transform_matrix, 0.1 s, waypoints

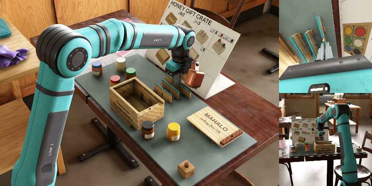R 801 -139 46, 0 0 -100, 94 -33 0, 3. Camera -256 -649 934, 65 43 -63, 56 -83 1
matrix: 0.328 0.945 0.002 0.801 0.945 -0.328 -0.001 -0.139 0.000 0.002 -1.000 0.046; gripper: 0.003

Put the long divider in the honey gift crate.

matrix: 0.328 0.944 0.005 0.801 0.945 -0.328 -0.001 -0.139 0.000 0.005 -1.000 0.059; gripper: 0.000
